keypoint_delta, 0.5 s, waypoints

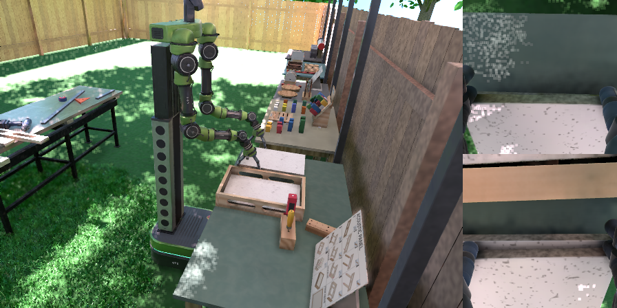R 174 1019 1798, 1 100 7, -99 0 16, 126, tips 0 -75 145, 12 73 146, -12 74 146. L 251 1018 2110, -2 100 -7, 95 0 -30, 126, tips 0 73 147, 12 -74 146, -12 -74 146. Base. Camera 1867, 3 46 89, 100 -6 0

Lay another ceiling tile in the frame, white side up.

R498429508510494507509505498t500502500i500500500m500498500 L493430493505495492507505499t500505497i500501500m500501501
